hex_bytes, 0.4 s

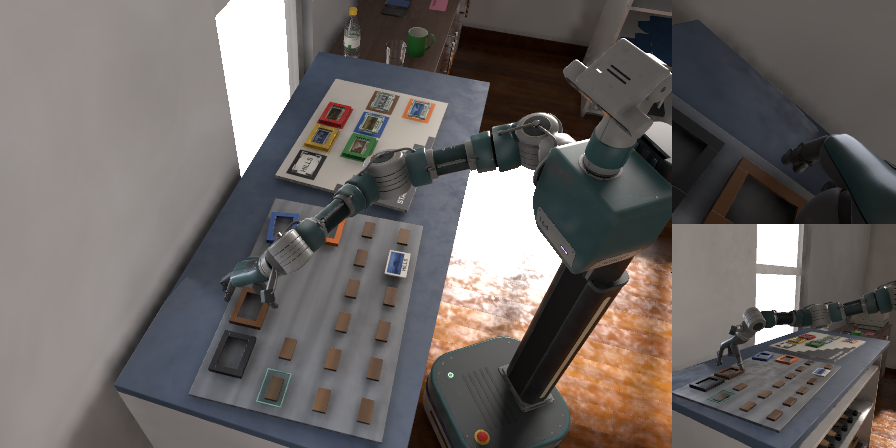R -186 1095 726, 1 100 0, -97 1 24, 96, tips 15 -10 124, 24 103 125, 6 104 125, -10 40 66, -21 39 59. Base. Camera 1144, 1 75 66, 100 -1 0

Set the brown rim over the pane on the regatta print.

7EF80B7FF800800800000800800800800800800800800800800800800800800800800800800
